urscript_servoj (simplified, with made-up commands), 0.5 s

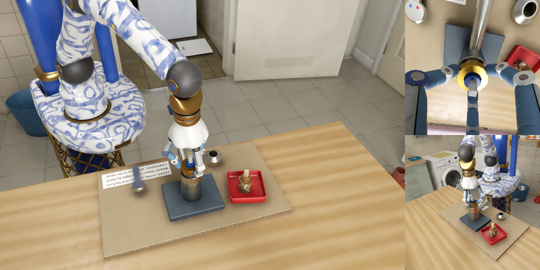R joints -4 30 8 85 -3 65 -39, 561 84 148, 0 2 -100, 63 77 1, 42, tips 0 -29 145, 25 15 146, -24 15 146. Torso joints 516. Camera 1063 -244 781, -60 44 -67, 60 80 -1
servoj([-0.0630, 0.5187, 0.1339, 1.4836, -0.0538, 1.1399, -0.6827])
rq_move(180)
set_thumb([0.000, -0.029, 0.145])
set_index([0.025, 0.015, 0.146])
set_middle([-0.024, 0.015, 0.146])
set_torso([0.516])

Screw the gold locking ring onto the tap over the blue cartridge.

servoj([-0.2338, 0.5140, -0.1035, 1.4901, 0.0694, 1.1346, 0.3929])
rq_move(207)
set_thumb([0.000, -0.001, 0.132])
set_index([-0.009, -0.007, 0.122])
set_middle([0.009, -0.006, 0.122])
